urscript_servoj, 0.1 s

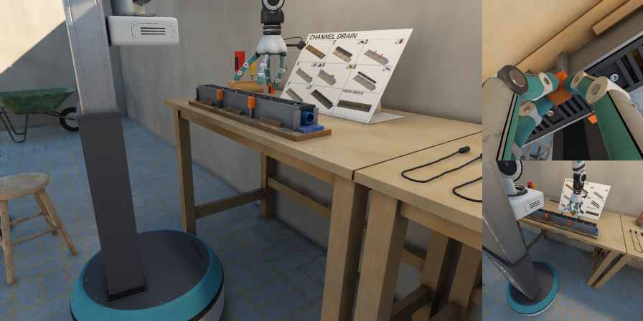R joints 26 30 122 1 28 146, 451 -190 984, 0 0 -100, -99 -12 0, 154, tips 0 -20 147, 15 -5 150, 69 95 129, -69 95 129, -16 -5 150. Torso joints 824. Base. Camera -114 -1151 1100, 40 85 -34, 90 -43 -1
servoj([0.4577, 0.5264, 2.1313, 0.0140, 0.4810, 2.5488])
rq_move(7)
set_thumb([0.000, -0.020, 0.147])
set_index([0.015, -0.005, 0.150])
set_middle([0.069, 0.095, 0.129])
set_ring([-0.069, 0.095, 0.129])
set_little([-0.016, -0.005, 0.150])
set_torso([0.824])
set_base([0.000, 0.000, 0.0000])

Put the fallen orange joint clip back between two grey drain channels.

servoj([0.4458, 0.5585, 2.1126, -0.0239, 0.4733, 2.5943])
rq_move(6)
set_index([0.008, -0.005, 0.147])
set_middle([0.069, 0.094, 0.130])
set_little([-0.008, -0.005, 0.147])
set_base([0.000, 0.000, -0.0001])
